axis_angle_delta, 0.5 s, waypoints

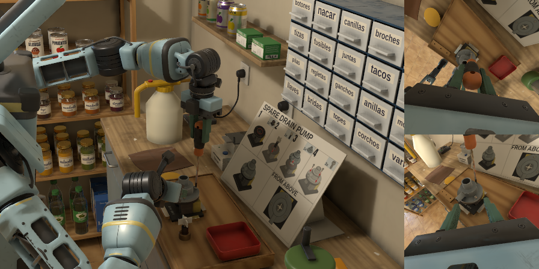R 426 -76 156, 55 65 -53, 76 -65 0, 55. L 526 1 273, -1 1 -100, 46 -89 -1, 33. Base. Camera 79 -1225 877, 32 85 -42, 94 -33 3

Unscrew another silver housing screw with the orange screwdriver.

right position: 0.0 0.0 0.0
left position: 0.0 -0.5 -0.6; rotation: 0.00 0.00 -1.00 44.4; gripper: 0.0
base: 0.0 0.0 0.0
